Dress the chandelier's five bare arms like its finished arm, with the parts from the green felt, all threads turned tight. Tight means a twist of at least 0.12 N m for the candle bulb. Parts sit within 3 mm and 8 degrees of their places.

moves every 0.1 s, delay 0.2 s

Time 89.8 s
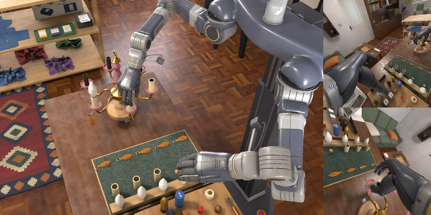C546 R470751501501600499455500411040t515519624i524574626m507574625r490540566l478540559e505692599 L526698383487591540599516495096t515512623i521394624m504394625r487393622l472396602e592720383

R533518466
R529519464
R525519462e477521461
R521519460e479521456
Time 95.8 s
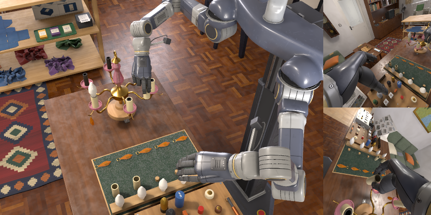C546 R482740513500600500506500400021t515529624i523564625m506566625r490543556l478542551e514694606 L526698383487591540599516495096t515512623i521394624m504394625r487393622l472396602e592720383

R492487550501490499500e516498509
R492488550501490500500e512499506
R492489550500490500500e509499504
R492492551500491499500e507498503
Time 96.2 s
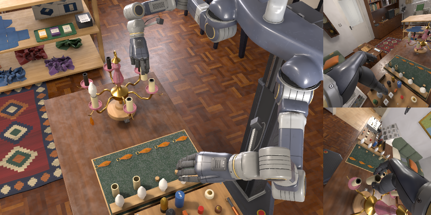C546 R478733534500600500521500402021t515529624i523564625m506566625r490543556l478542551e524694612 L526698383487591540599516495096t515512623i521394624m504394625r487393622l472396602e592720383

R492497552501491499500e504496502
R492502550501491500500e502499501
R493511543501493500500e500503500
R495519533501494500500e498506499
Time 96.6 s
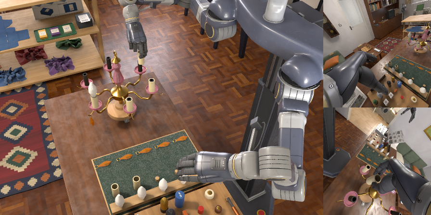C546 R475730557500600499535499406021t515529624i523564625m506566625r490543556l478542551e528693614 L526698383487591540599516495096t515512623i521394624m504394625r487393622l472396602e592720383

R498519519e499508499
R499515507e499507499
R500508502e498503499
hold
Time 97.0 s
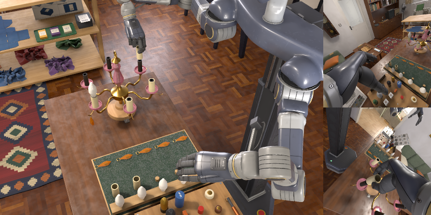C546 R472736571500600499543500410021t515529624i523564625m506566625r490543556l478542551e529696614 L526698383487591540599516494096t515512623i521394624m504394625r487393622l472396602e592720383

hold
hold
hold
hold
R502499500
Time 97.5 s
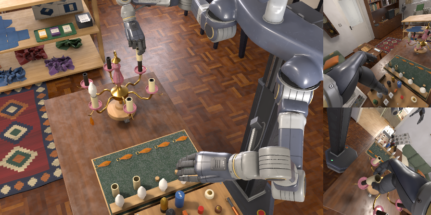C546 R472739572500600500543500410021t515529624i523564625m506566625r490543556l478542551e529697614 L526698383487591540599516495096t515512623i521394624m504394625r487393622l472396602e592720383

R502500499
R502500499
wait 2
R502501501499500501500
R502503501499500502500
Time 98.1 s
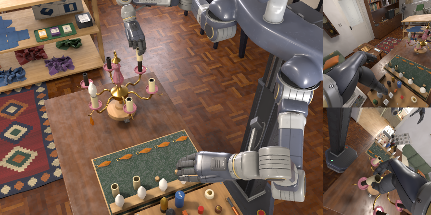C546 R472739571500600500543500410021t515529624i523564625m506566625r490543556l478542551e529697614 L526698383487591540599516495096t515512623i521394624m504394625r487393622l472396602e592720383

R502504501
R502504501
R501504500
R501503500
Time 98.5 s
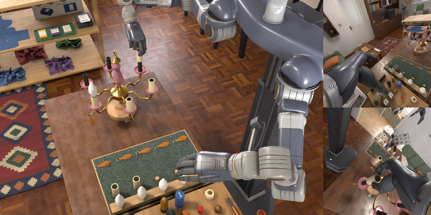C546 R472740572498600499543500410021t515529624i523564625m506566625r490543556l478542551e530698614 L526698383487591540599516495096t515512623i521394624m504394625r487393622l472396602e592720383

R501502500
hold
hold
hold
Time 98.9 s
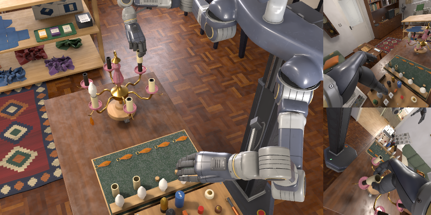C546 R472742572498600499543500410021t515529624i523564625m506566625r490543556l478542551e530699614 L526698383487591540599516495096t515512623i521394624m504394625r487393622l472396602e592720383

R501505500
R501513500
R501522500e501509499
R501527501t501509497i499495499m500495498e502511499
R502524501t500503499i500498499m500498499e499511498
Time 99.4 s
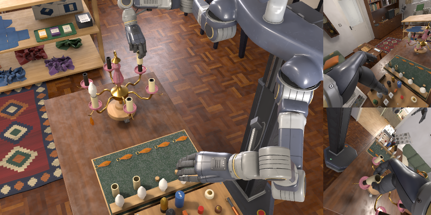C546 R472745572498600499543500410021t515529624i523564625m506566625r490543556l478542551e530701614 L526698383487591540599516495096t515512623i521394624m504394625r487393622l472396602e592720383

R501517500t500499500i500501500m500501500
R501507500t500498500i500502500m500502500
Rt500497500i500504500m500503500
Rt500496500i500505500m500504500
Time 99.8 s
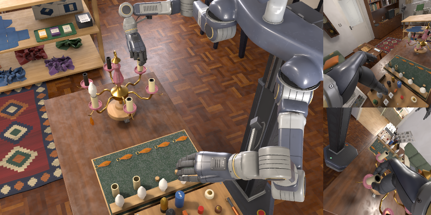C546 R472755572498600499543500410023t515528624i524565625m506566625r490543556l478542551e531705614 L526698383487591540599516495096t515512623i521394624m504394625r487393622l472396602e592720383

Rt500494500i500506500m500505500r500498504l500498504
R501500500l500499503
Ri500503500r500498507l501498505
Rr500499504l500500503
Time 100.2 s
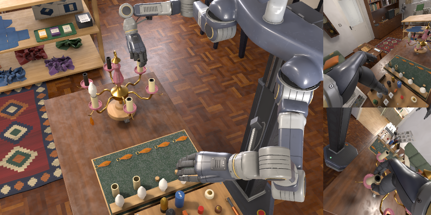C546 R472755572498600499543500410032t514523624i523570625m506571625r490543557l478541552e531706614 L526698383487591540599516495096t515512623i521394624m504394625r487393622l472396602e592720383

Rr500500504l500500503
R501496500r500500502l500500502
R502490500r500500502
R502484498t501499500i500501500m500502500r500500502l500500501
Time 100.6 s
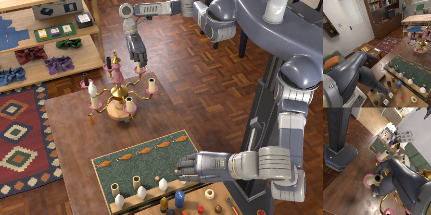C546 R472756572498600499543500410037t514521624i523573625m506573625r490541563l478540557e531706614 L526698383487591540599516495096t515512623i521394624m504394625r487393622l472396602e592720383

R502481496l500500501
R502483488500501500500r500499501
R501487474500502500500e492494498
R501490461500505500500l501499501e490495497
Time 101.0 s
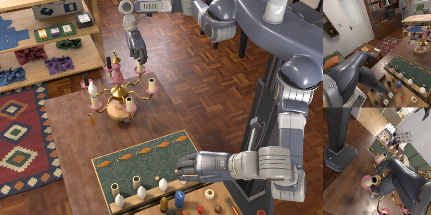C546 R472750571498600499543500410039t515520624i524574625m506574625r490541566l478540558e531704614 L526698383487591540599516495096t515512623i521394624m504394625r487393622l472396602e592720383

R501490453500510500500e491497497
R501490449500513500500e490499496
R502491448499514500500e488498495
R502493448499515500500e485498493
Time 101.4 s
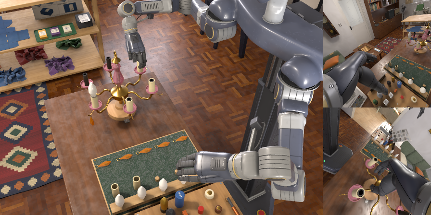C546 R472745555498600500535501406040t515520624i524574625m506575625r490540566l479539559e528702613 L526698383487591540599516495096t515512623i521394624m504394625r487393622l472396602e592720383

R501494448499515500500e482495492
R501496447499516501500
R501499447500516501500
R501502447499517500500e473490483
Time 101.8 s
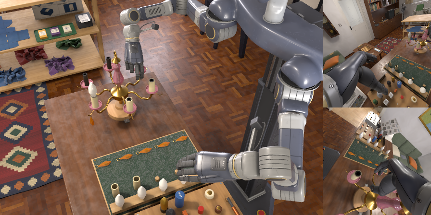C546 R473741532499600500513500401040t515520624i524574625m506575625r490540566l479539560e521700610 L526698383487591540599516495096t515512623i521394624m504394625r487393622l472396602e592720383

R501505448499517500500e471486480
R501509449499517501500
R501512449499517501500
R501514449499517500500
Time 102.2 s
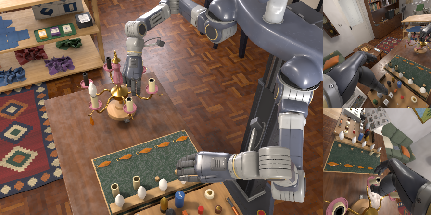C546 R473742508500600501488501401040t515520624i524574625m506575625r490540566l479539560e509695602 L526698383487591540599516495096t515512623i521394624m504394625r487393622l472396602e592720383

R501516450500518501500
R501519452500518501500
R501522453499517501500e472507450 Le499500501
R500524453499517501500e477515447
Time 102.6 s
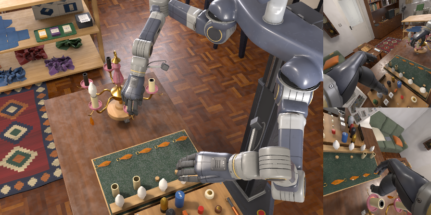C546 R474749485500600501462501407040t515520624i524574625m506575625r490540566l479539560e494690586 L526698383487591540599516495096t515512623i521394624m504394625r487393622l472396602e592720383

R500525454500517501500e481519444
R500527455500516501500e487523443
R499528456499516501500e493524445
R500528456499515501500
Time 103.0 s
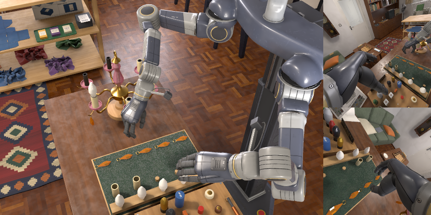C546 R474759464500600501440501420040t515520624i524574625m506575625r490540566l479539560e484696563 L526698382487591540599516495096t515512623i521394624m504394625r487393622l472396602e592720384

R500530458500514501500
R500530461500513501500
R500529467500512501500e512519454
R500525477500508501500e511513466
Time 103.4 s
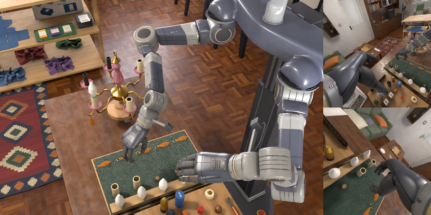C546 R474772444501600500424501435040t515520624i524574625m506575625r490540566l479539560e483706538 L526698382487591540599516495096t515512623i521394624m504394625r487393622l472396602e592720383

R499519488500504501500e508510481
R499511496e504505491
R499504500
hold
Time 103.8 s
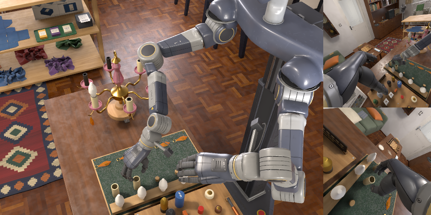C546 R475783432500600501416501445040t515520624i524574625m506575625r490540566l479539560e488712524 L526698382487591540599516495096t515512623i521394624m504394625r487393622l472396602e592720383

hold
R501499501
R501501501
R500504502
